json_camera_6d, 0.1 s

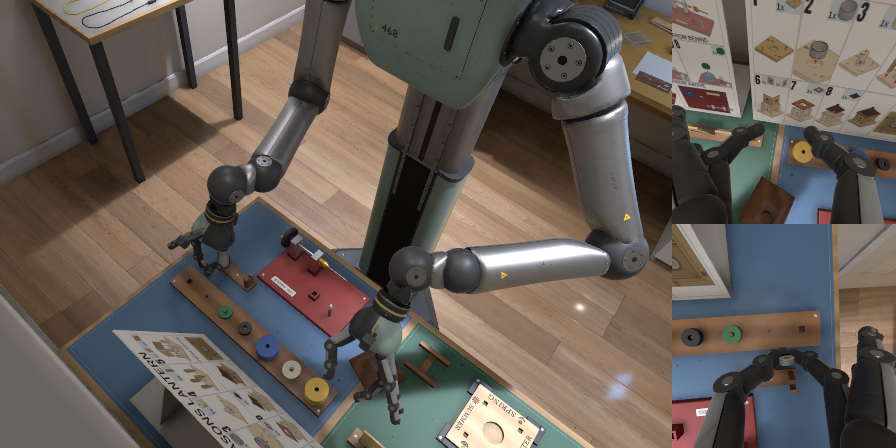R -289 91 1097, -34 71 61, -76 -59 27, 3, tips 0 -10 144, 23 87 141, 0 11 146, -23 87 141. L 17 276 860, -47 86 19, -82 -51 28, 44, tips 0 32 145, 23 -102 129, 0 -30 147, -23 -99 132. Base. Camera 1847, 9 -60 -79
{"right": {"position": [-0.289, 0.091, 1.097], "rotation": [-0.554, 0.374, -0.744, -0.760, -0.592, 0.269], "gripper": 0.003, "thumb": [0.000, -0.010, 0.144], "index": [0.023, 0.087, 0.141], "middle": [0.000, 0.011, 0.146], "ring": [-0.023, 0.087, 0.141]}, "left": {"position": [0.017, 0.276, 0.860], "rotation": [-0.341, 0.025, -0.940, -0.815, -0.505, 0.283], "gripper": 0.044, "thumb": [0.000, 0.032, 0.145], "index": [0.023, -0.102, 0.129], "middle": [0.000, -0.030, 0.147], "ring": [-0.023, -0.099, 0.132]}, "base": [0.000, 0.000, 0.000]}

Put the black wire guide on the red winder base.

{"right": {"position": [-0.230, 0.096, 1.095], "rotation": [-0.555, 0.377, -0.741, -0.761, -0.590, 0.269], "gripper": 0.000, "thumb": [0.000, 0.014, 0.130], "index": [0.023, 0.086, 0.142], "middle": [0.000, -0.027, 0.121], "ring": [-0.023, 0.084, 0.143]}, "left": {"position": [0.017, 0.276, 0.860], "rotation": [-0.341, 0.025, -0.940, -0.815, -0.505, 0.283], "gripper": 0.045, "thumb": [0.000, 0.032, 0.144], "index": [0.023, -0.103, 0.128], "middle": [0.000, -0.031, 0.147], "ring": [-0.023, -0.103, 0.128]}, "base": [0.000, 0.000, 0.000]}
